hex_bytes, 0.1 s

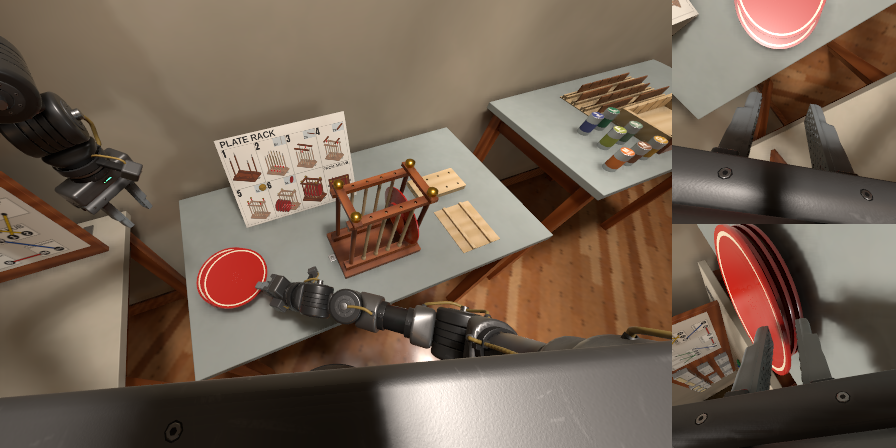R -205 743 277, -77 54 34, 49 84 -22, 22. L -411 448 330, 0 100 0, -38 1 -92, 40. Base. Head -4 56. Camera 1580, 0 83 56, 100 0 0

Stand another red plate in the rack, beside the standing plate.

8007E483591E7F181CCC7800800800800800800A1D800800800800800
